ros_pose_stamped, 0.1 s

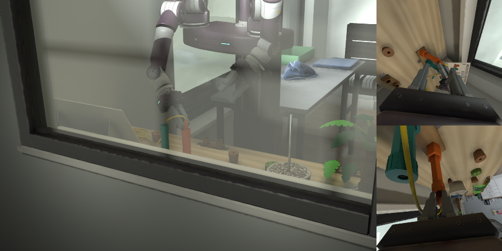R 449 139 177, 8 74 -67, -99 11 0, 16. L 332 242 281, 69 -26 -67, 63 -23 74, 49. Base. Camera 1567 1337 766, -65 -68 -34, -72 70 -3
right_pose: {position: {x: 0.4492, y: 0.1386, z: 0.1770}, orientation: {x: -0.611, y: 0.679, z: 0.270, w: 0.304}}
right_gripper: {position: 0.0156}
left_pose: {position: {x: 0.3322, y: 0.2421, z: 0.2814}, orientation: {x: 0.749, y: 0.525, z: 0.230, w: 0.333}}
left_gripper: {position: 0.0489}
base: {forward: 0.0000, left: 0.0000, turn_left: 0.000}

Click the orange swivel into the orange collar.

right_pose: {position: {x: 0.4482, y: 0.1390, z: 0.1763}, orientation: {x: -0.612, y: 0.684, z: 0.265, w: 0.295}}
right_gripper: {position: 0.0078}
left_pose: {position: {x: 0.3348, y: 0.2431, z: 0.2810}, orientation: {x: 0.749, y: 0.525, z: 0.229, w: 0.333}}
base: {forward: 0.0001, left: 0.0000, turn_left: 0.000}
